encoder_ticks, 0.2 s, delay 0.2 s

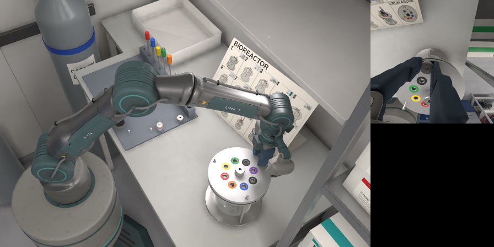R joints 55 37 74 0 69 167, 403 -523 206, 0 0 -100, -66 -75 0, 24. Torso joints 174. Base. Camera -248 -668 1223, 50 34 -80, 56 -83 0
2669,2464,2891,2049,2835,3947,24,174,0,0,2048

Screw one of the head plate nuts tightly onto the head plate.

2669,2472,2877,2048,2843,3779,39,174,0,0,2048
